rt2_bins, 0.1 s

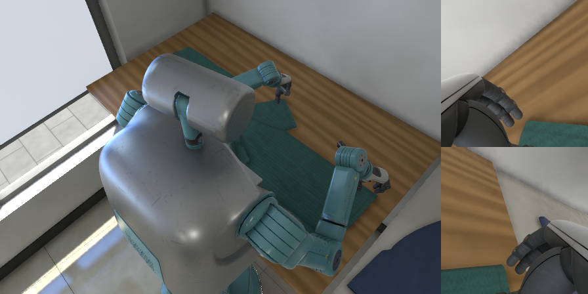R 526 -273 858, 0 0 -100, 71 -71 0, 38, tips 15 21 124, 21 73 125, 4 74 125. L 652 206 857, 0 0 -100, -98 -19 0, 38, tips 15 -20 125, 21 -73 125, 4 -73 125. Base. Camera -182 -389 1888, 38 46 -80, 72 -69 -6

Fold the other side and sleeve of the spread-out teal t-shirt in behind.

0 128 127 124 128 128 128 155 128 128 128 128 128 128 128 128 128 129 128 124 128 126 128 154 128 128 128 128 128 128 128 128 128 128 128 128
